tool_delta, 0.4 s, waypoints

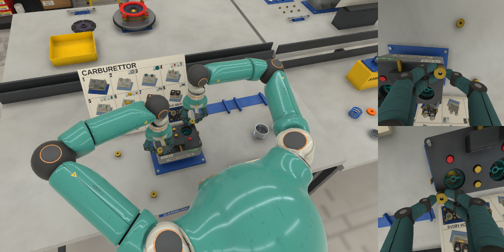R 60 797 627, -1 100 0, -99 0 -15, 13, tips 0 -16 145, 12 15 146, -12 13 146. L -61 803 490, -1 100 -1, -95 -1 -31, 11, tips 0 15 145, 12 -15 147, -12 -11 146. Base. Camera 932, 5 80 60, 100 -6 0

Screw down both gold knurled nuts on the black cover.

R501501498501500598487t500513495i500489496m500491497 L499498501500500598489t500485494i500513495m500509497 B500500500
